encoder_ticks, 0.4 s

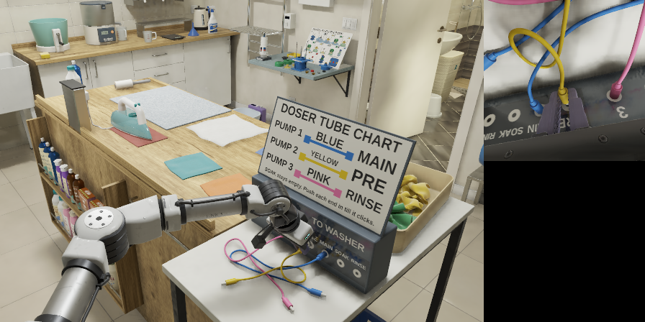R joints -73 98 92 77 -85 -63 -28, 840 381 61, 46 17 -87, -36 93 -1, 13. Torso joints 604. Camera 411 -353 736, 30 84 -45, 94 -34 0
1212,3165,3099,2930,1078,1335,1728,13,604

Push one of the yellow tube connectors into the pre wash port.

1232,3160,3097,2896,1076,1333,1744,0,604
